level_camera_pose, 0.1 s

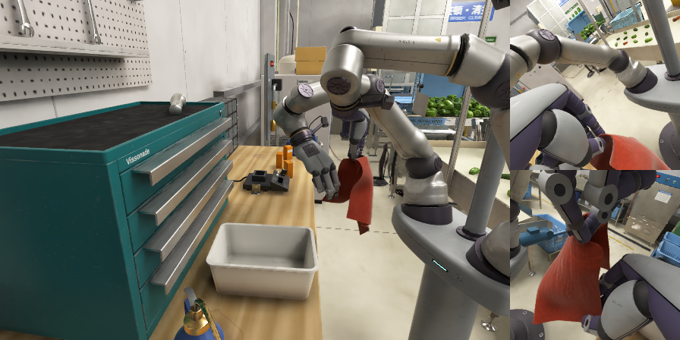R 204 319 722, 34 94 6, 18 -1 -98, 9, tips 17 36 137, 23 63 138, 5 60 138, -11 30 88. L 252 209 708, 7 99 12, -48 13 -87, 0, tips 18 -46 135, 23 -61 138, 6 -58 136, -11 -28 70. Camera 464, 0 33 94, 100 1 0
R551580431534594506518499402009t500500500i500500500m500500500r500500500 L563552427507599512452513413000t500500500i500500500m500500500r500500500

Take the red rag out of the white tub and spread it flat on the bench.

R551580431534594506518499402000t500504500i499494500m500494500r500501500 Lt502479491i499514494m500509495
